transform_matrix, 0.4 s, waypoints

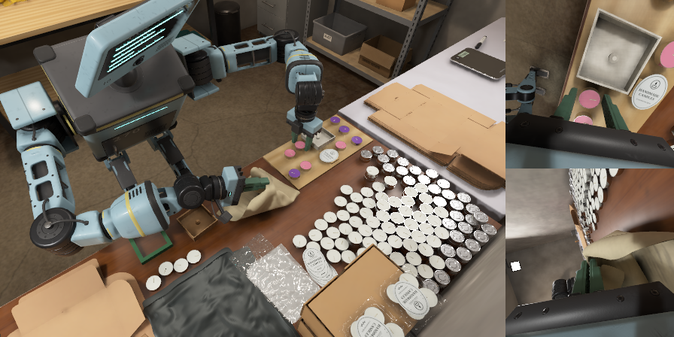R 569 176 106, 29 92 -25, -8 -24 -97, 3. L 459 425 26, -1 0 -100, 99 13 -1, 46. Base. Camera 988 -159 789, -53 38 -76, 60 80 -2
right matrix: 0.953 -0.077 0.294 0.569 -0.304 -0.238 0.922 0.176 -0.001 -0.968 -0.250 0.106; gripper: 0.003
left matrix: -0.134 0.991 -0.007 0.459 0.991 0.134 0.000 0.425 0.001 -0.007 -1.000 0.026; gripper: 0.046
base: 0.000 0.000 0.000

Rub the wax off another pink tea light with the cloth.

right matrix: 0.953 -0.077 0.294 0.569 -0.304 -0.240 0.922 0.176 -0.001 -0.968 -0.252 0.107; gripper: 0.004
left matrix: -0.134 0.991 -0.007 0.459 0.991 0.134 0.001 0.425 0.002 -0.006 -1.000 0.025; gripper: 0.041
